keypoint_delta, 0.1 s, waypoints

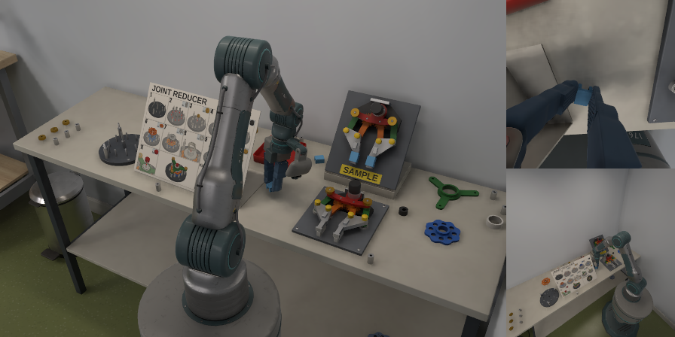R 20 1020 1302, -15 99 -9, 54 1 -84, 22. Base. Camera 1911, -3 59 81, 100 5 0

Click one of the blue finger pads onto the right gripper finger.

R514470482509500490479500523 B500501500
